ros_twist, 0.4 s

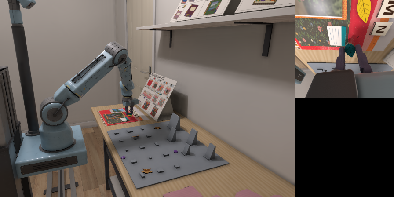R 496 260 54, 0 -1 -100, 97 25 0, 24. Base. Camera 114 -1023 541, 37 89 -28, 93 -38 0

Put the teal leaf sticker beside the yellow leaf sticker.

twist: {linear: {x: 0.041, y: 0.032, z: -0.016}, angular: {x: -0.01, y: 0.01, z: 0.37}}
gripper: {position: 0.016}
cmd_vel: {linear: {x: 0.000, y: 0.000}, angular: {z: 0.000}}
